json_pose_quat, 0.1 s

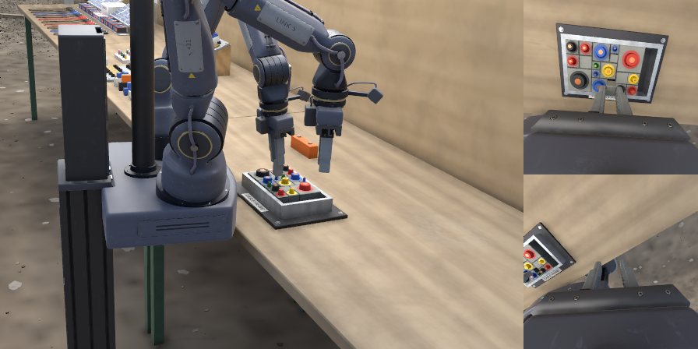R 290 -323 1082, 0 0 -100, -30 -95 0, 33. L 303 14 972, 13 2 -99, 17 -98 0, 18. Base. Camera -196 -1515 1534, 27 90 -35, 96 -27 5
{"right": {"position": [0.290, -0.323, 1.082], "rotation": [0.001, -0.989, 0.151, -0.001], "gripper": 0.033}, "left": {"position": [0.303, 0.014, 0.972], "rotation": [0.006, -0.994, -0.087, -0.068], "gripper": 0.018}, "base": [0.000, 0.000, 0.000]}

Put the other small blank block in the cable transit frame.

{"left": {"position": [0.302, 0.009, 0.966], "rotation": [0.005, -0.994, -0.088, -0.068], "gripper": 0.009}}
